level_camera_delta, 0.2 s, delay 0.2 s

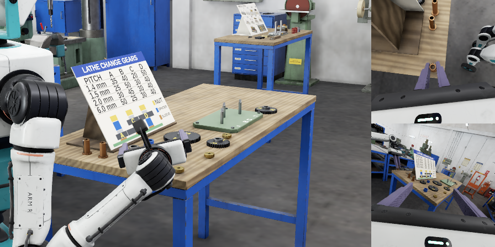R -75 405 1326, -7 7 100, 97 -22 8, 128. L -470 535 1824, 43 90 -11, -25 0 -97, 19. Base. Camera 1441, 0 26 97, 100 0 0

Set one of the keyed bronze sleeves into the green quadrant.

R500500500 L500447500500500500481
